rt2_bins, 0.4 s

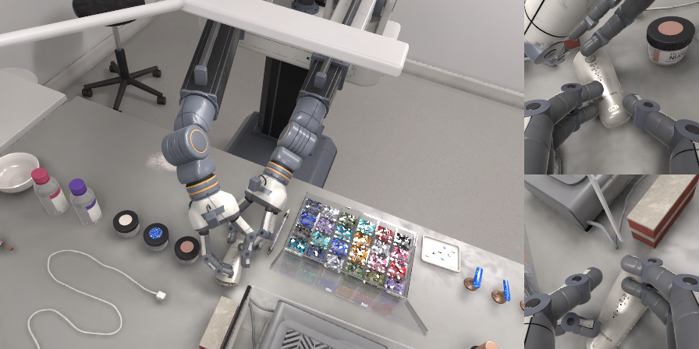R 800 157 53, 38 62 -68, 67 -70 -26, 17, tips 0 -17 145, 12 17 147, -12 17 147. L 736 137 25, 83 -13 -53, -28 -94 -20, 19, tips 0 19 145, 12 -16 146, -12 -19 147. Camera 1115 270 730, -62 -17 -77, -38 92 10

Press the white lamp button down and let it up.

0 128 128 123 128 128 128 221 128 128 128 128 128 128 128 128 128 128 128 128 128 128 128 250 128 127 128 128 130 128 128 130 128
